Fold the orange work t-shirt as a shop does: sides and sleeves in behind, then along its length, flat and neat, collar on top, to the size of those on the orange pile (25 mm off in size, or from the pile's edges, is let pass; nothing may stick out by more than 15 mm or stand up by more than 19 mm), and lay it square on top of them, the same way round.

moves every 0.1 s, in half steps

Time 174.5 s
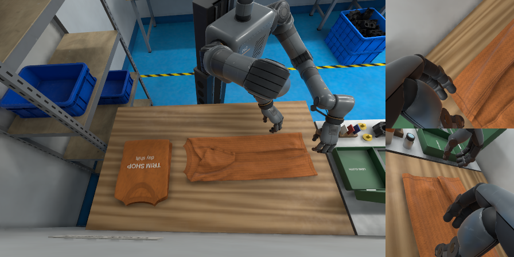C561 R584703366500600500571500429036t517520624i526573624m506573624r485573621e538587334 L635707339500600500516500599035t516479623i526427624m506427624r485427621e633674449

L499512520500526500500
L500512521500528500500
L499512523500530500500
L499514523500532500500
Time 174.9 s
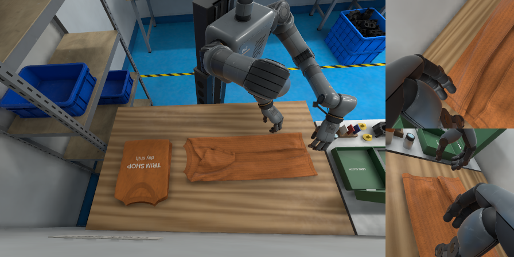C561 R584703366500600500571500429036t517520624i526573624m506573624r485573621e538587334 L634710344501600500539500592035t516479623i526427624m506427624r485427621e635673452

L499514523500532500500
L499514525500532500500
L499514525500532500500
L499514525501534501500
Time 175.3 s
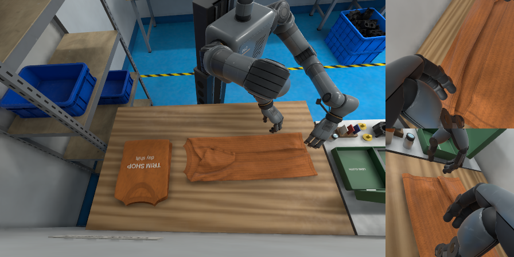C561 R584703366500600500571500429036t517520624i526573624m506573624r485573621e538587334 L634713348501600500558500581035t516479623i526427624m506427624r485427621e637672454

L499514525501534501500
L498514524500532500500
L498514524500532500500
L500514524500532500500
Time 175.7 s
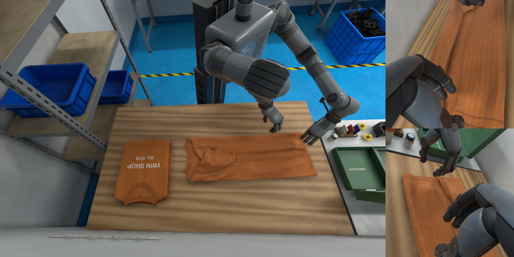C561 R584703366500600500571500429036t517520624i526573624m506573624r485573621e538587334 L634717355500600500579500562035t516479623i526427624m506427624r485427621e639670454

L499514523500530500500
L496514520500528500500
L498512518500528500500
L498510518500526500500
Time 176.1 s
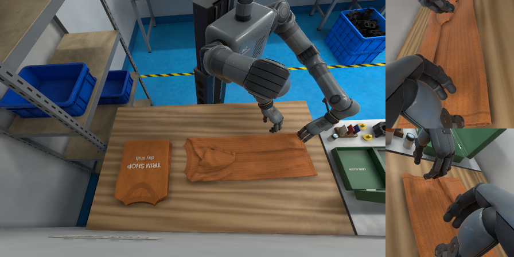C561 R584703366500600500571500429036t517520624i526573624m506573624r485573621e538587334 L633719359500600499590500543035t516479623i526427624m506427624r485427621e639669453

L499510517503522500500
L499508514501520499500
L500506511500516500500
L500504508500508500500
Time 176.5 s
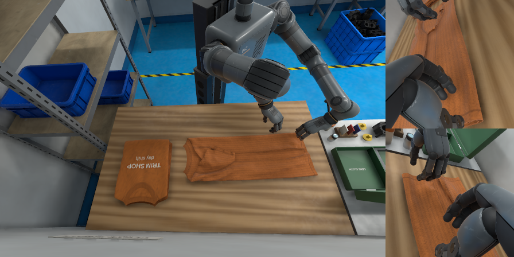C561 R584703366500600500571500429036t517520624i526573624m506573624r485573621e538587334 L633721362500600500595500531035t516479623i526427624m506427624r485427621e639668452

hold
hold
hold
hold
R500502503503504500500
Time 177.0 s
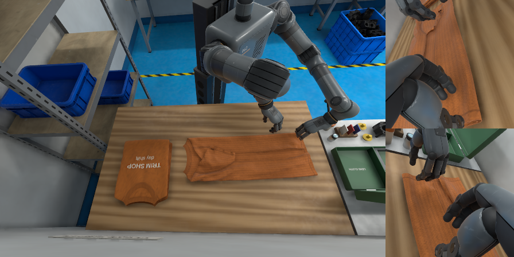C561 R584703366500600500571500429036t517520624i526573624m506573624r485573621e538587334 L633721362500600500595500530035t516479623i526427624m506427624r485427621e639668452

R500502506508510500500
R501504510514516501500
R504506516518522499500
R505506520524530500500e496514493
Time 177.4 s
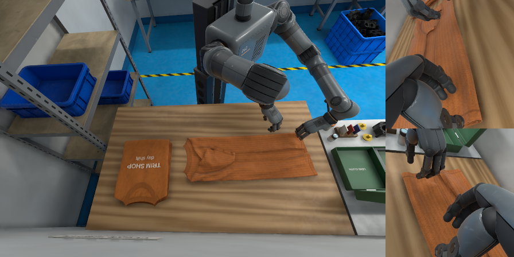C561 R584704370501599512560509420036t517520624i526573624m506573624r485573621e537589333 L633721362500600500595500530035t516479623i526427624m506427624r485427621e639668452

R507506523530538500500e495514491
R513504529535544500500e491520487
R517502533540550502500e488526484
R524498535545558502500e484528482
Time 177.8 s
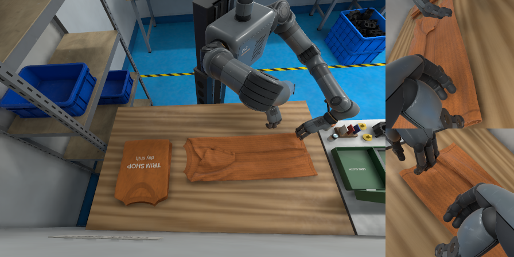C561 R587704377510592538528534410036t517520624i526573624m506573624r485573621e536594330 L633721362500600500595500530035t516479623i526427624m506427624r485427621e639668452

R534492537550566501500e484530482
R544484536554572500500e480532481
R554474529558580501500e473536479
R564466520562586503500e471538480
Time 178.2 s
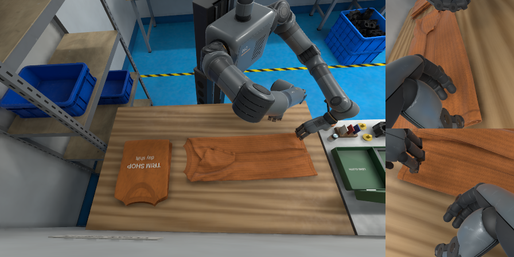C561 R597700385534574558486565425036t517520624i526573624m506573624r485573621e532601326 L633721362500600500595500530035t516479623i526427624m506427624r485427621e639668452

R575458507565590503500e468538480
R584450491571596503500e468540483
R591442469575602505500e463542483
R596438442576604506500e461544484
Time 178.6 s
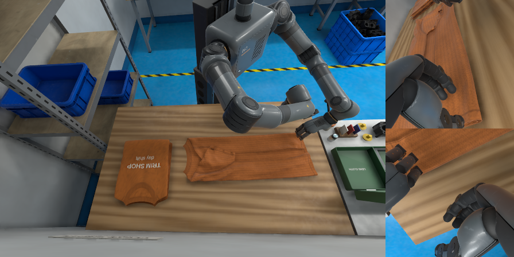C561 R619687381578543545450587504036t517520624i526573624m506573624r485573621e525609323 L633721362500600500595500530035t516479623i526427624m506427624r485427621e640668452

R596436412580608508500e461546487
R584444388583610508500e457542488
R562476387583606511500e464538490
R537512390584602515500e472536493
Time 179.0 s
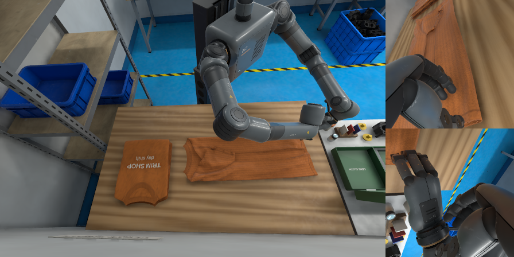C561 R636678356593537496482553583036t517520624i526573624m506573624r485573621e518618320 L633721362500600500595500530035t516479623i526427624m506427624r485427621e639668452

R526532386581602515500e478536496
R518546375577604516500
R503560367573604517500
R512546386559592505500
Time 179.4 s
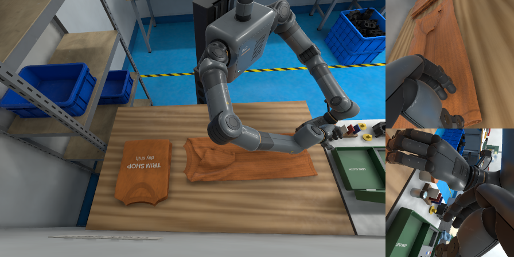C561 R638689327568562460550502587036t517520624i526573624m506573624r485573621e514626320 L633721362500600500595500530035t516479623i526427624m506427624r485427621e639668452

R555484436528568486500e515556508
R586432475502548476500e535562514
R578424488495542480500e542564519
R553434481498542489500e536570524 L503500503
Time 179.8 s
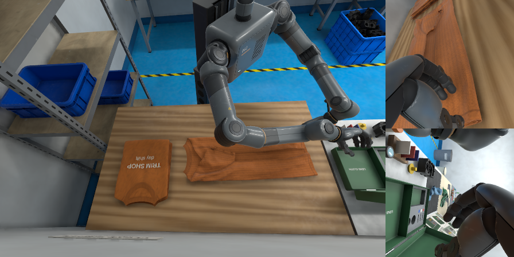C561 R654677319557556440578487561036t517520624i526573624m506573624r485573621e519638323 L633721362500600500595500530035t516479623i526427624m506427624r485427621e639668452

R528452474504538499500e531570528
R504472472511534506500e524566529 L497500497
R491488476514530512500e523560531
R481504482516526518500e521556532
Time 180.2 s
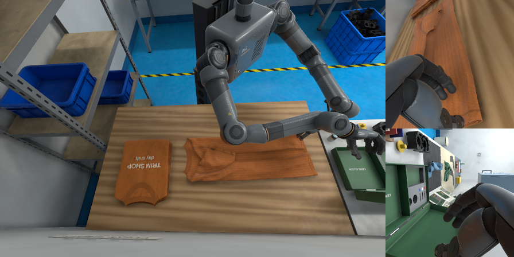C561 R654673313540564434590486541036t517520624i526573624m506573624r485573621e525651329 L633721362500600500595500530035t516479623i526427624m506427624r485427621e639668452

R468530477527524521500e514554533
R456570467547528522500e504550531
R448592467559530520500e499544528
R447592478557526518500e493538525
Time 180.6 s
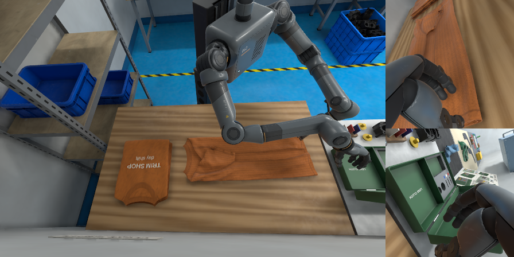C561 R642690306513590459599492515036t517520624i526573624m506573624r485573621e526662335 L633721362500600500595500530035t516479623i526427624m506427624r485427621e639668452

R451584491552520515500e493534522
R457570504546516512500e493530522
R463556507538514509500e493524520
R473544509531510507500e497518514 L501498501
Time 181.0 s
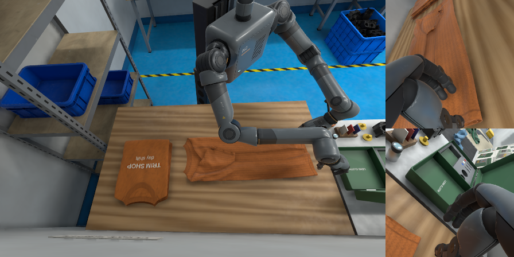C561 R633705308502599490600498502036t517520624i526573624m506573624r485573621e525669340 L633721362500600500595500530035t516479623i526427624m506427624r485427621e639668452

R478534509524508505500e498514510
R487520507514504503500e498508507
R494508503507502502500 L499500501
hold
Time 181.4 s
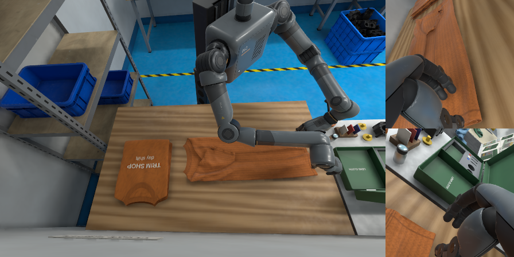C561 R630709309500600500600500499036t517520624i526573624m506573624r485573621e524671342 L633721362500600500595500530035t516479623i526427624m506427624r485427621e639668452

hold
hold
R503508500499498501500 L500504500500502503500
R504516502 L499508499
R508522503500498503500 L499510496500502503500
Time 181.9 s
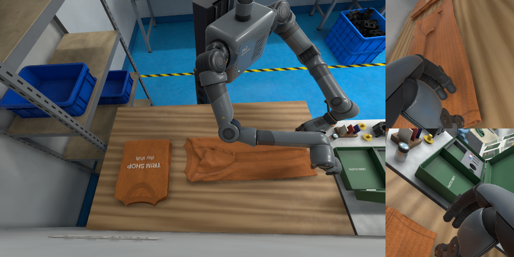C561 R631711310499600500600501500036t517520624i526573624m506573624r485573621e525671342 L633722362499600500596501529035t516479623i526427624m506427624r485427621e639668451

R510526505501498504500 L500514497500502503500
R511528506500498503500 L499514499498502504500
R510532505500498503500 L497514497498500504500
R508534503500498503500 L497516497498500504500
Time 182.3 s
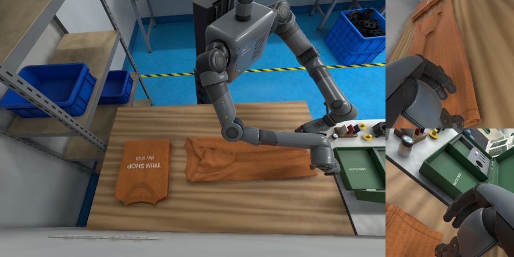C561 R633717310497600500600503501036t517520624i526573624m506573624r485573621e529671343 L633725361496600499596504529035t516479623i526427624m506427624r485427621e638669450

R507536505500498503500 L499516499498502504500
R506536503500498503500 L499516499498502504500
R506534503 L497516497498502504500
R501532501499500501500 L497514497498502504500
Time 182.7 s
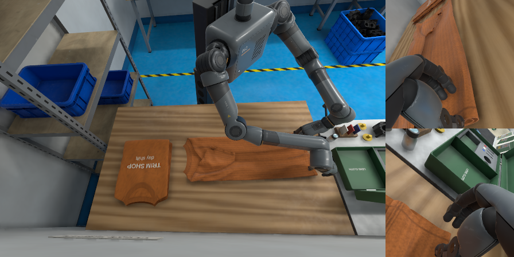C561 R634724311495600500600505502036t517520624i526573624m506573624r485573621e532671345 L632728361493600498596507527035t516479623i526427624m506427624r485427621e637670448

R500532500 L499512499498502504500
R501528501500500503500 L499510499
R501522501 L499510499500502503500
hold
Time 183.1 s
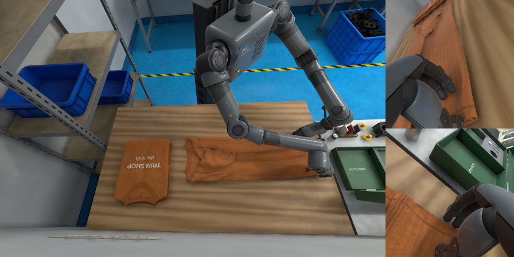C561 R634731311493600500600507502036t517520624i526573624m506573624r485573621e534671346 L632731360491600497596510526035t516479623i526427624m506427624r485427621e636670447

R500502500
hold
hold
hold
Lt501501500
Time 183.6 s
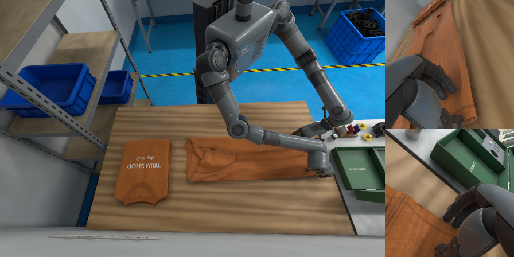C561 R634731311493600500600507502036t517520624i526573624m506573624r485573621e534671346 L632732360490599497596511526035t516479623i526427624m506427624r485427621e636670446

R500502500 L500502500
R499504501 L500504500
R499506501 L499506499
R499506499 L500506500
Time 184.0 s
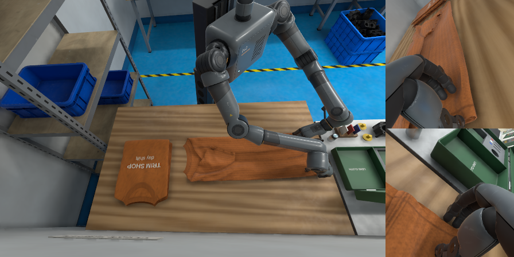C561 R634732311493600500600507502036t517520624i526573624m506573624r485573621e534671347 L632732360490599497596511525036t517480623i526427624m506427624r485427621e635670446

R500506500 L500506500
R500508500 Lt500500501
L499506501
Ri500501501
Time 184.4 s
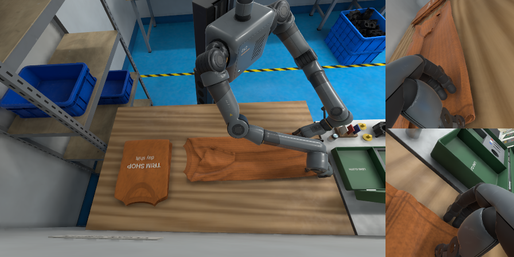C561 R634733311493600500600507502036t517520624i526572624m506573624r485573621e534671347 L631732360490599497596510525036t517480624i526427624m506427624r485427621e635670446

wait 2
Rt500501500
R497510500t500504500i500499500r500496500 Lt500496499i500501500r500504500
Rt501511498i500494499m500498500r501493500 L497506500t500490498i500504499m500502499r501506500
R494508500t502521495i499488498m500494499 Lt501480495i499510498m500505499
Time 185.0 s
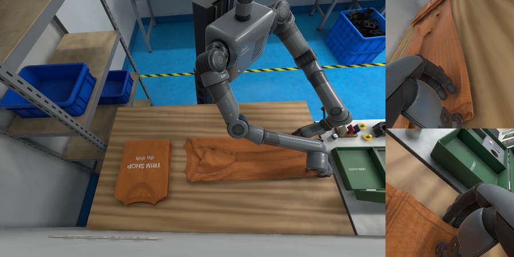C561 R634733311494600500600506502029t517526623i526569624m506572624r485569621e534671347 L631733360490599497596510525028t517474623i526430624m506428624r485431621e635670446

R492508500t503531489i498481495m500490497 L496506498t503471491i499515496m500509498
R492508500t504532486i498481493m500489496r500497500 L496504498t504467486i498519494m500511497r500502500
R494506500t502520492i499488496m500492498r500496500 L496502498t503478490m500510497r500503500
R494504500t502515494r500495500 L496504498t502485493i499514496m500508498r500505500
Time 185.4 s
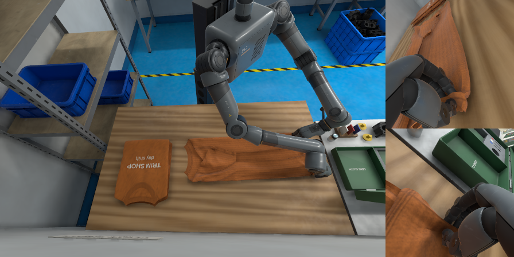C561 R633733311493600500600507502003t518543619i525561623m506563622r486564621e533672347 L630733360490599497596511525001t518454618i525437623m506436622r486435621e635671446

R494506500t502513496m500495500r500496500 L496504498t502489496i499513497m500506499
R493508498t502514494i499486495m500494499r500496500 L496504498t502488495i499514496m500506499r500504500
R494508500t501512495i499487496r500497500 L496506498t502489496i499513496m500506499r500504500
R492508500t502514494i499485495m500493498r500497500 L494506500i499514496m500507498r500504500
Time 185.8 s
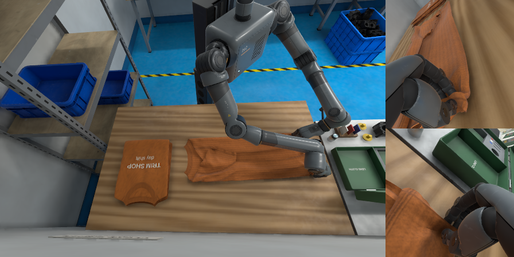C561 R633733311494600500600506502003t518543619i525562624m506562623r486559621e532672347 L629733360490599497596511526000t518455619i525438624m506438624r486440621e634671446

R490510498 L493506498i499513496
R490510498t503523488i498479492m500491497r500498500 Lt503481491i499518494m500509497
R490510498t503524488m500491497 L494506497r500502500
R490510498t503526486i498477491m500490496 L493506498t504476487i498521491m500510496
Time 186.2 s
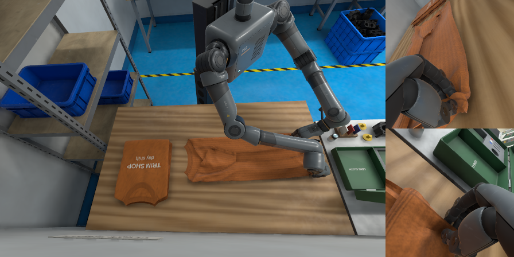C561 R632733311494600500600506502002t518543620i525561624m506561624r487557621e531673346 L629733360490599497596511526000t518455619i525439624m506439624r486442621e634671446

R490510498t504527485m500489496r500499500 L493508498t504474485i498522490m500511495r500502499
R489510500t504527485i498476490r500498500 L493506498t504473485m500512495r500502499
R486510499t504528484i498475489m500488495 L489506497i498523490
R485510498 L489506497
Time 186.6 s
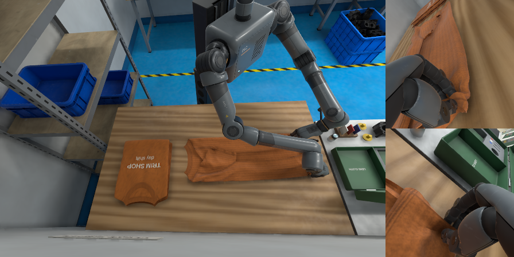C561 R630733311494600500600506502002t518543620i525561624m506561624r487556621e529673346 L627733359490599497596511526000t518455619i525439624m506440624r487443621e634671446

Rr500499500 Lr500502500
L496508498t504473485i498524490m500512495
hold
L497506500t504473484m500513494
Lt504472484i498525489r500502500
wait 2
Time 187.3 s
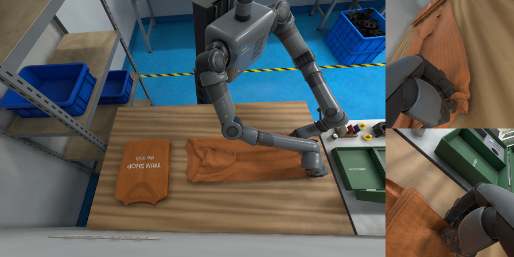C561 R629733311494600500600506502001t518543620i525561624m506561624r487555621e528674346 L626733359490599497596511526000t518455620i525439625m506440625r487445621e634672446

R485484498500500500500 L487478501500498500500
R470456497 L476452500
R466440499500502497500t504529484i498475489m500488495 L467440500500498500500
R465440500500502497500 L465440500500496500500m500514494
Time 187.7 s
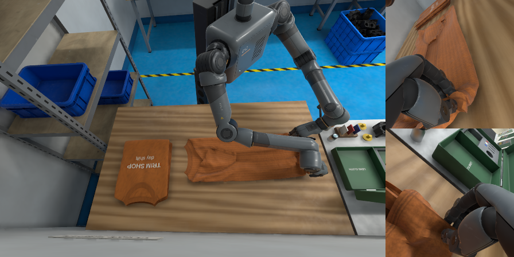C561 R625727311495600500600505502001t518543620i525561625m506561624r487555621e521675344 L623727359490599497596510527000t518455620i525438625m506440625r487446621e635672449

R462444500502502496500r500499500 L462442500
R459444500502502496500i498474489m500487495 L460444501501498501500t505471483
R455444498502502496500t504530483 L455444501501498501500
R449440498500500494500m500487494r500499500 L450442499500498500500i498526489r500501500
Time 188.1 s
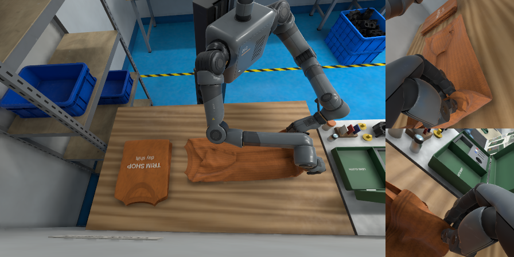C561 R615713311498600500600502500001t518543621i525561625m506560625r487554621e510675343 L613712359490599497595511529000t518454620i525438625m506440625r487446621e636672451

R446440498500502494500i498473488m500486494 L448440499500498500500
R443442498502502496500t504531482r500499500 L446440500500498500500
R443442498502502496500r500499500 L443442500500498500500i498526488m500514493r500501499
R443444498500502494500r500499500 L442444499501498501500t505470482
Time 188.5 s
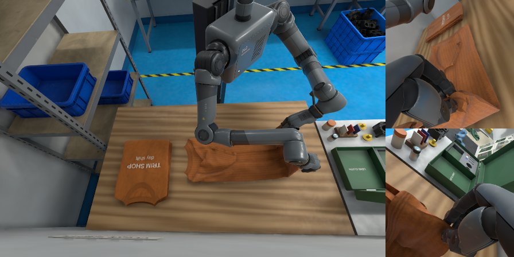C561 R603699310503600500600497499001t518543621i525560625m506560625r487553621e498674342 L601699358491600497595510531000t518455620i525439625m506440625r487446621e636671450

R441444497500502494500 L442444499501498501500
R438444497500502494500 L441444497500496500500r500501500
R438448497500502494500t505532482 L439446499
R439450499500502494500 L441450500499498501500
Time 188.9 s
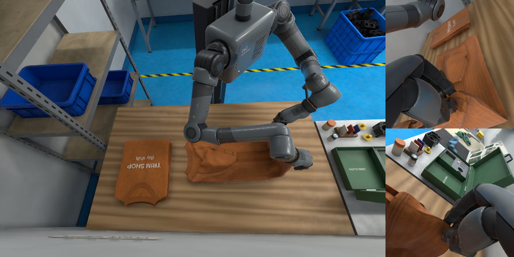C561 R590687310508600499600492497001t518543621i525561625m506560625r487552621e486673343 L588687358490600497594510533000t518455620i525439625m506440625r487447621e635670445

R439452496502502496500 L443452500500498503500
R442454496502502496500i498472487m500485493r500499500 L443454500498498504500
R443456498500502497500 L445456499498498504500
R443460498500502497500 L445460499498496504500
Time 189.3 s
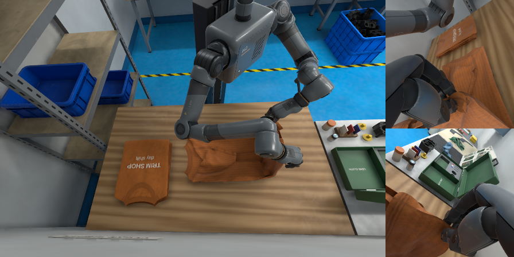C561 R579678310512599499599488496001t518543621i525561626m506560625r487552621e476670346 L576678357489599496593512534000t518455620i525439625m506440625r487447621e633669440

R446464498500502497500 L449464501498496504500
R450468499500502497500 L452466501
R453470499500502497500 L455470501500498503500
R456474497501502499500 L456474500498498504500
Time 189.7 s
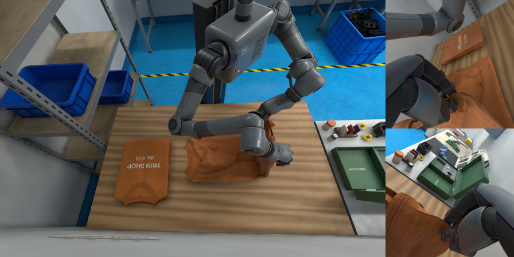C561 R566669309515599499599485494001t518543621i525561626m506560625r487551621e469669350 L564669357486599495592515537000t518455620i525439625m506440625r487447621e630668434

R459478497501502499500 L462478500
R463482498500502497500 L465482500500498503500
R467486500e491508517 L467486500500498503500
R475490499 L474488502
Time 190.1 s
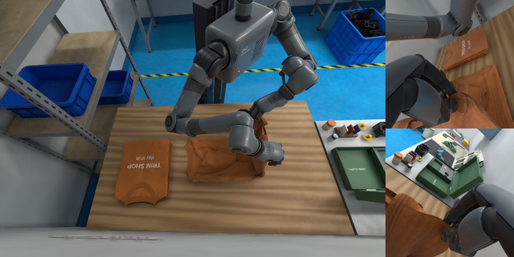C561 R557665309516599499598484492001t518543621i525561626m506560625r487551621e465670353 L556665357484599495591517538000t518455620i525439625m506440625r487447621e628667430

R486494499 L487494501499500501500
hold
L500500500
hold
